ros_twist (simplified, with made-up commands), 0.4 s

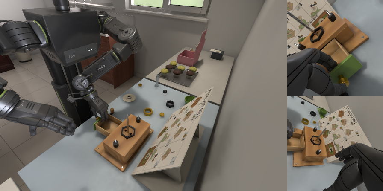R 437 -344 272, 0 1 -100, 66 75 0, 81, tips 13 -10 103, 18 89 104, 3 90 105, -11 90 102, -24 88 86. L 345 -132 72, -12 1 -99, -99 -9 12, 26, tips 14 -19 104, 19 -58 105, 6 -57 105, -9 -36 47, -18 -35 42. Base. Camera 771 -409 591, -42 67 -62, 83 56 4

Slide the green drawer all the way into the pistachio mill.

right_twist: {linear: {x: 0.000, y: 0.000, z: 0.000}, angular: {x: 0.00, y: 0.00, z: 0.00}}
right_gripper: {position: 0.081}
right_thumb: {thumb_x: 0.000, thumb_y: 0.000, thumb_z: 0.000}
right_index: {index_x: 0.000, index_y: 0.000, index_z: 0.000}
right_middle: {middle_x: 0.000, middle_y: 0.000, middle_z: 0.000}
right_ring: {ring_x: 0.000, ring_y: 0.000, ring_z: 0.000}
right_little: {little_x: 0.000, little_y: 0.000, little_z: 0.000}
left_twist: {linear: {x: 0.017, y: 0.005, z: 0.000}, angular: {x: 0.00, y: -0.01, z: -0.08}}
left_gripper: {position: 0.012}
left_thumb: {thumb_x: 0.000, thumb_y: 0.000, thumb_z: 0.000}
left_index: {index_x: 0.000, index_y: 0.000, index_z: 0.000}
left_middle: {middle_x: 0.000, middle_y: 0.000, middle_z: 0.000}
left_ring: {ring_x: 0.000, ring_y: 0.000, ring_z: 0.000}
left_little: {little_x: 0.000, little_y: 0.000, little_z: 0.000}
cmd_vel: {linear: {x: 0.000, y: 0.000}, angular: {z: 0.000}}
